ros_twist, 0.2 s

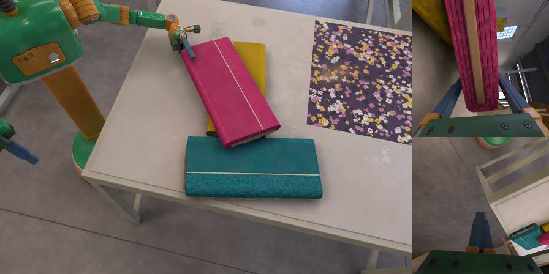R 374 -146 901, 32 24 -92, -21 96 17, 0. L 265 450 849, 99 -16 -1, 1 -1 100, 76. Camera 908 96 1672, -39 25 -89, 53 85 1

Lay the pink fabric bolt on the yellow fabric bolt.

right_twist: {linear: {x: -0.002, y: -0.002, z: 0.000}, angular: {x: 0.00, y: 0.00, z: 0.00}}
right_gripper: {position: 0.000}
left_twist: {linear: {x: -0.088, y: -0.094, z: 0.003}, angular: {x: -0.02, y: 0.01, z: 0.43}}
left_gripper: {position: 0.076}
